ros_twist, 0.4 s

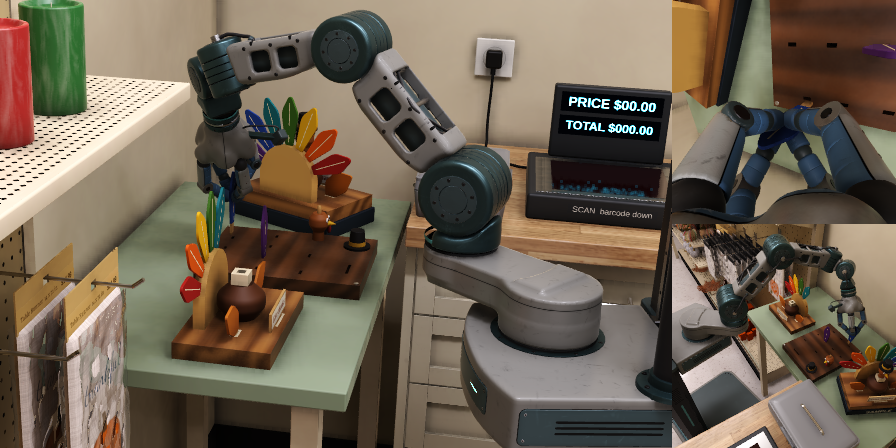R 510 -494 117, -10 -44 -89, 83 46 -32, 5, tips 0 -11 157, 11 0 157, 0 13 156, -13 0 156. Camera 461 1396 721, -7 -94 -33, -100 6 4

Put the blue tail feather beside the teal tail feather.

twist: {linear: {x: 0.009, y: 0.164, z: 0.054}, angular: {x: 0.61, y: -0.15, z: 0.00}}
gripper: {position: 0.000}
thumb: {thumb_x: 0.000, thumb_y: 0.000, thumb_z: 0.000}
index: {index_x: 0.000, index_y: 0.000, index_z: 0.000}
middle: {middle_x: 0.000, middle_y: 0.000, middle_z: 0.000}
ring: {ring_x: 0.000, ring_y: 0.000, ring_z: 0.000}
